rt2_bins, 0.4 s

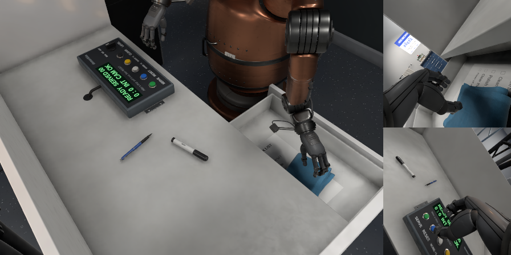R 418 -57 939, 1 0 -100, 97 25 1, 35, tips 13 16 104, 18 63 106, 3 64 105, -11 64 102. L 270 513 694, 11 32 -94, -31 -89 -34, 45, tips 13 -10 104, 18 -68 105, 4 -68 105, -10 -69 102. Camera 852 714 1542, -37 -52 -77, -78 62 -5

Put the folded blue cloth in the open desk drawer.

0 128 128 128 128 128 128 144 128 128 128 128 128 128 128 128 128 128 128 128 136 128 182 93 139 126 111 128 128 128 128 128 128 128 128 128 128 128 128
